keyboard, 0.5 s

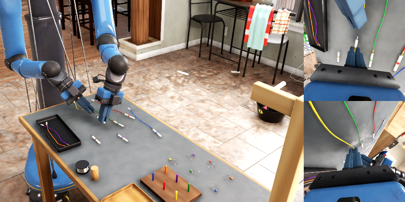R -228 678 1164, 72 63 -30, 67 -50 55, 3. L -171 684 1106, -27 94 -22, 73 35 59, 6. Camera 719, 1 48 88, 100 -3 0

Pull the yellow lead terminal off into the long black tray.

R> a11 r14 s8 x3 L> f1 s1 i1 l2 x6
